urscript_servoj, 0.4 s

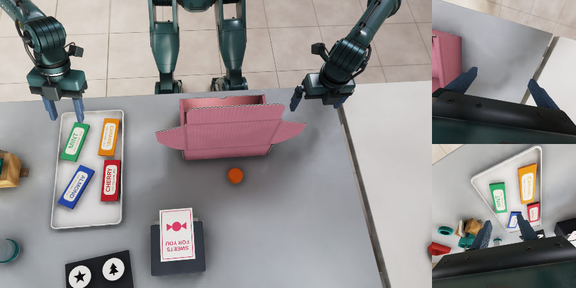R joints 102 70 -98 109 75 -76 50, 502 -362 900, 40 -9 -91, 18 98 -2, 54. L joints 89 50 -85 92 90 -94 41, 501 272 871, 0 0 -100, 0 100 0, 110. Torso joints 285. Base. Camera 907 -75 1635, -38 9 -92, 10 99 5
servoj([1.7744, 1.2238, -1.7169, 1.8989, 1.3155, -1.3340, 0.8787]) # right
rq_move(130) # right
servoj([1.5568, 0.8774, -1.4896, 1.5991, 1.5640, -1.6418, 0.7213]) # left
rq_move(0) # left
set_torso([0.285])
set_base([0.000, 0.000, 0.0000])

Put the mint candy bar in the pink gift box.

servoj([1.7749, 1.2204, -1.7069, 1.8871, 1.3715, -1.4170, 0.9788]) # right
set_base([0.000, 0.000, 0.0002])
